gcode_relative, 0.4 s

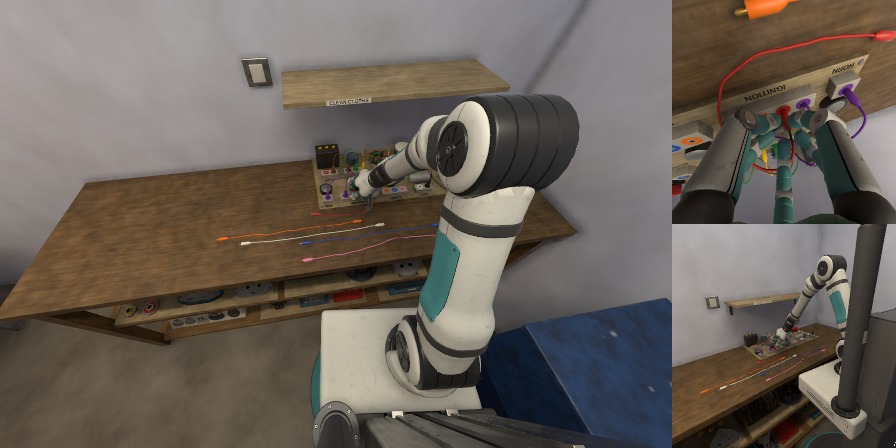R 634 79 81, 50 27 -83, 69 45 56, 25, tips 0 -20 147, 19 -6 147, 13 17 147, -12 16 147, -19 -7 147. Base. Camera 15 185 723, 58 -2 -81, -3 -100 0

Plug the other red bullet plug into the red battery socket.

G91 G1 X-20.1 Y-12.0 Z44.8 A4.2 B2.8 C-6.6 S23.1
